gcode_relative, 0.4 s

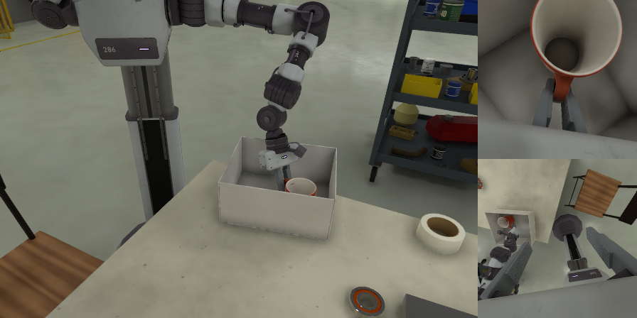R 488 68 577, 0 0 -100, 0 -100 0, 104. L 443 461 41, 37 18 -91, 43 -90 0, 14. Camera 1223 267 666, -84 6 -54, 7 100 0

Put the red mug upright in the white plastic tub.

T1 G91 G1 X0.4 Y0.1 Z-0.1
T2 G91 G1 X0.1 Y-0.5 Z0.3 A0.1 B0.0 C0.1 S43.5
